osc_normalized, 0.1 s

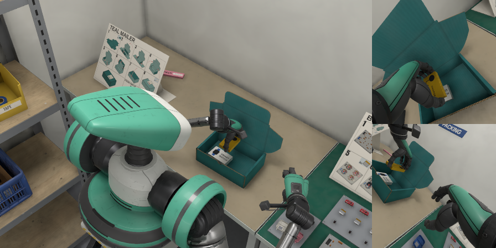R 433 -299 164, 45 27 -85, 74 43 52, 59, tips 15 10 124, 24 84 125, 7 84 125, -10 40 66, -22 39 60. L 512 -19 131, 0 0 -100, -100 -2 0, 73, tips 16 -5 124, 21 -93 125, 4 -93 125, -13 -93 121, -27 -89 109. Base. Camera -427 -555 1269, 55 46 -70, 64 -77 0

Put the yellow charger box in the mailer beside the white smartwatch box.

[0.000, 0.000, 0.000, 0.000, 0.000, 0.000, -0.24, 0.000, 0.000, 0.000, 0.000, 0.000, 0.000, 0.000, 0.000, 0.000, 0.000, 0.000, 0.000, 0.000, 0.000, 0.000, 0.001, -0.077, -0.004, 0.001, 0.000, -0.006, -0.21, 0.000, 0.000, 0.000, 0.000, 0.000, 0.000, 0.000, 0.000, 0.000, 0.000, 0.000, 0.000, 0.000, 0.000, 0.000, 0.000, 0.000, 0.000]
